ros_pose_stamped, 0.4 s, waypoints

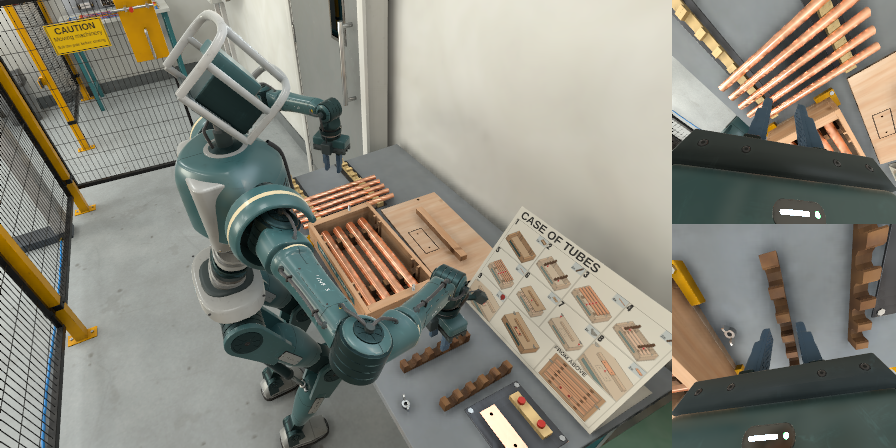R 345 -426 61, -1 0 -100, 1 -100 0, 34. L 371 219 181, -1 4 -100, 65 -76 -3, 32. Base. Camera -55 -860 941, 27 70 -66, 90 -42 -8
right_pose: {position: {x: 0.3452, y: -0.4260, z: 0.0606}, orientation: {x: -1.000, y: -0.003, z: 0.006, w: 0.000}}
right_gripper: {position: 0.0335}
left_pose: {position: {x: 0.3710, y: 0.2193, z: 0.1808}, orientation: {x: -0.938, y: -0.346, z: -0.001, w: 0.019}}
left_gripper: {position: 0.0325}
base: {forward: 0.0000, left: 0.0000, turn_left: 0.000}

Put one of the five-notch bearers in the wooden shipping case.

left_pose: {position: {x: 0.3990, y: 0.3031, z: 0.1890}, orientation: {x: -0.972, y: -0.235, z: -0.006, w: 0.008}}
base: {forward: 0.0001, left: 0.0001, turn_left: 0.000}
